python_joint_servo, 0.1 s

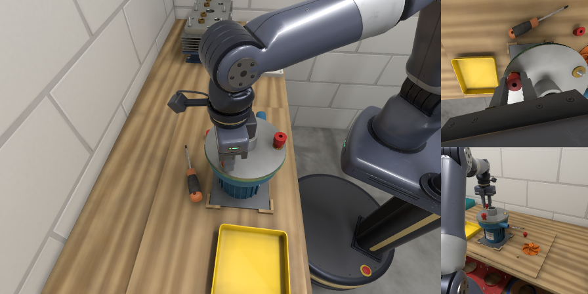R joints -54 45 53 0 82 -166, 397 456 213, 0 0 -100, 64 -77 0, 25. Torso joints 518. Base. Camera 262 693 596, 33 -52 -78, -85 -53 0
arm.servo_j([-0.934, 0.785, 0.921, -0.002, 1.435, -2.898])
arm.gripper.move(0.025)
torso.move(0.518)
base.move(0.000, 0.000, 0.000)

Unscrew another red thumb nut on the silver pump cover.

arm.servo_j([-0.933, 0.784, 0.924, 0.000, 1.430, -2.790])
arm.gripper.move(0.000)
